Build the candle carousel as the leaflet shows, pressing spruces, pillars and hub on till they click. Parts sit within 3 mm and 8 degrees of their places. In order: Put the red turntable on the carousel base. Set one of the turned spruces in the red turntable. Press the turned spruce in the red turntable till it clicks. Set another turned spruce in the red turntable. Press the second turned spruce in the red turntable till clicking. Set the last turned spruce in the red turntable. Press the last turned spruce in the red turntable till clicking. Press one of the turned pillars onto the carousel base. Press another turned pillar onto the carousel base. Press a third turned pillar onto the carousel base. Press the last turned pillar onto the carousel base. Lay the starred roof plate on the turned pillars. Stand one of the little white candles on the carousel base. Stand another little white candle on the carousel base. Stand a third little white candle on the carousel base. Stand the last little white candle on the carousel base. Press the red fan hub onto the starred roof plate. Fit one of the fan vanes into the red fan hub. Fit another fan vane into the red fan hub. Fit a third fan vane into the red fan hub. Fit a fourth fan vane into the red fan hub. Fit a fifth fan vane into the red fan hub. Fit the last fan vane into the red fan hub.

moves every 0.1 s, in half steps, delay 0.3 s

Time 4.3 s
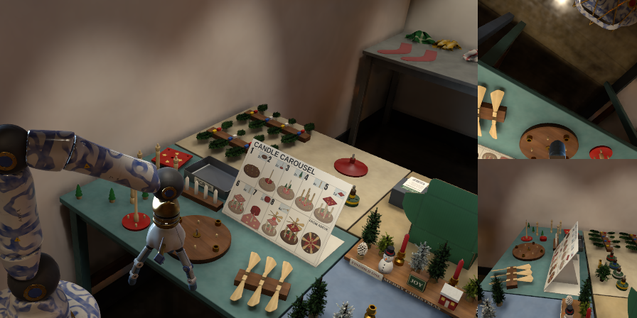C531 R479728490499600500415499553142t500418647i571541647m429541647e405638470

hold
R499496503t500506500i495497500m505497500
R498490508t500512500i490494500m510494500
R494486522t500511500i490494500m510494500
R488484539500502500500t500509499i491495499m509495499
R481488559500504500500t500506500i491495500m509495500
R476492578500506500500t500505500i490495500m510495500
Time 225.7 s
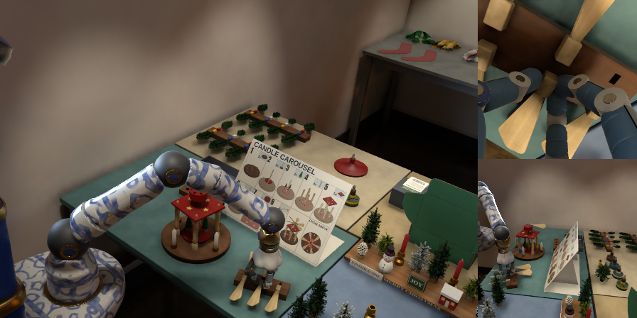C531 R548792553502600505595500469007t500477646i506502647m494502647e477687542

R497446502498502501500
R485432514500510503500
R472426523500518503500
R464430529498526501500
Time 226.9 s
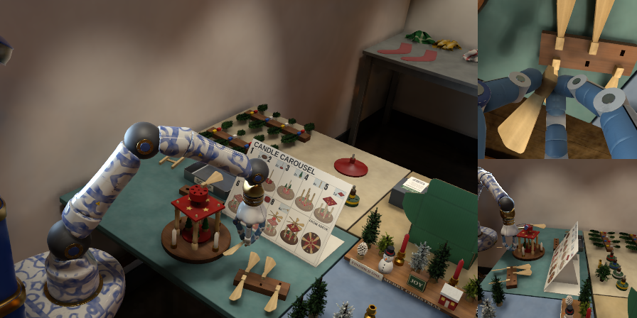C531 R532760566501600503574501433007t500477646i505502647m494502647e456670547

R444458549500536503500
R446460548500538503500
R443462547498538504500
R443464547497536502500
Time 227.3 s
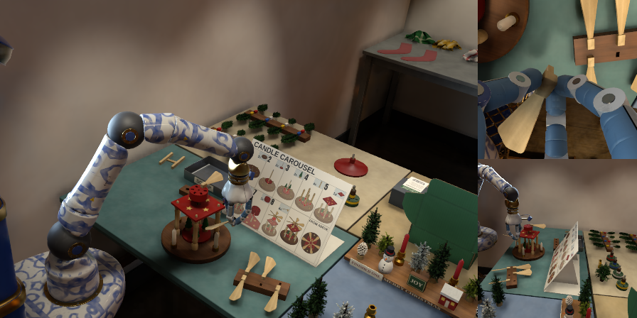C531 R520749576501600502553501415007t500477646i505502647m494502647e445664548

R444466549498536501500
R441468551500536503500
R441470551500536503500
R441474551498532501500
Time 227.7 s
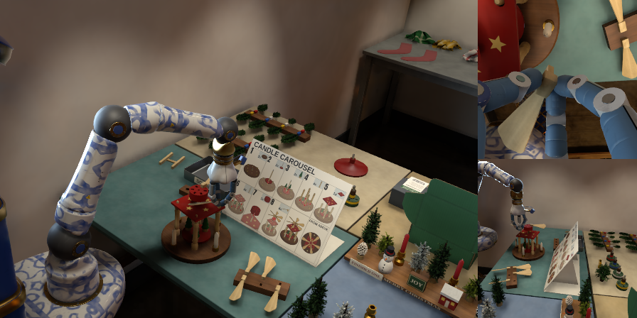C531 R508741587500600500528500404007t500477646i505502647m494502647e437661549

R443478550500528500500
R448488544501518502500
R461502534501510502500
R477514522
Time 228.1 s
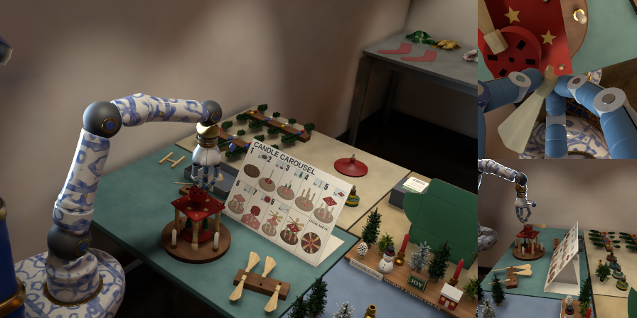C531 R495734598500600499502499400007t500477646i505502647m494502647e430660549

R487522512
R494522505
R498516501
R500508500
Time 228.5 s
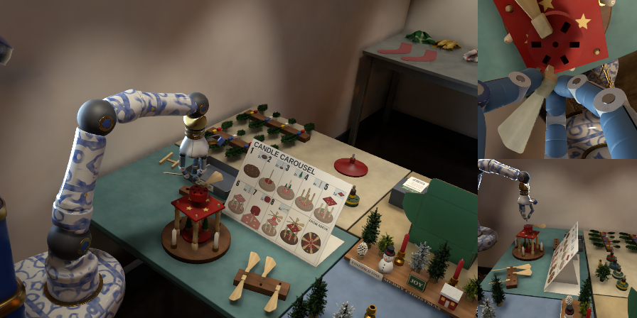C531 R486734605500600499492499400007t500477646i505502647m494502647e427659550

hold
hold
R502502499
R503506498499498498500
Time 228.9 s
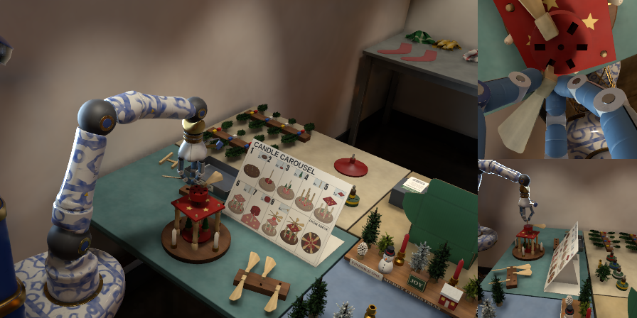C531 R485738606499600499492499400007t500477646i505502647m494502647e427659551

R502508499
R500508500500500500500
R500510500
R499512498
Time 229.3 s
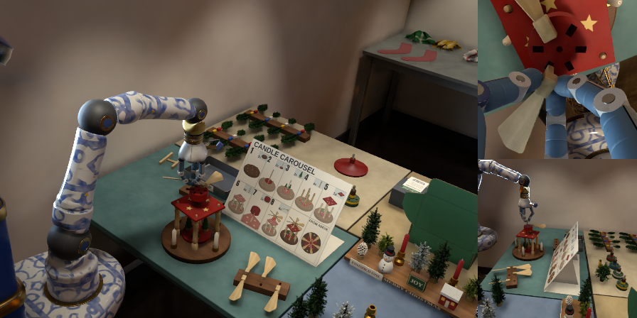C531 R485739606500600499493499400007t500477646i505502647m494502647e428659551

R499512498
R500512500
R501512502
R500512500
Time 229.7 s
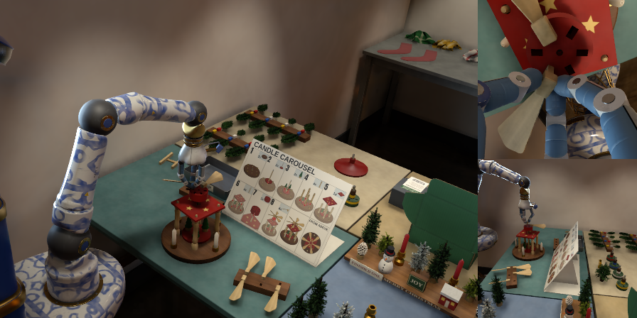C531 R485741606500600499492499400007t500477646i505502647m494502647e428660551

R499510498
R500508500
R500504500
hold
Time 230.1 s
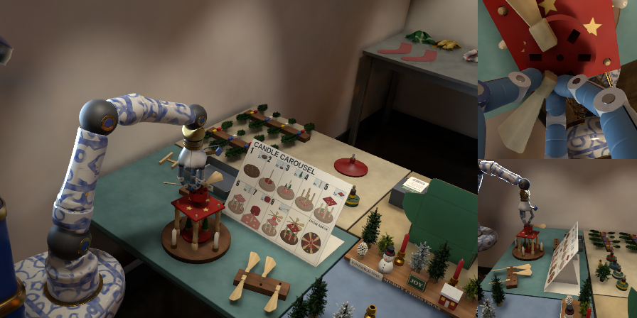C531 R485744606500600499492499400007t500477646i505502647m494502647e428660552

hold
Rt500496499i502503500m498503500
Rt500497499
Rt500497499
Rt500495500i502502500m499502500
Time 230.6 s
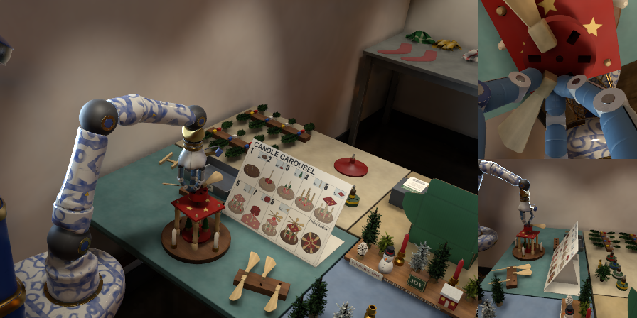C531 R485744606500600499492499400007t500477646i505502647m494502647e428660552

Rt500493501i502502500
Rt500493501i502503500
Rt500492501i502503500
Rt500492501i503503501
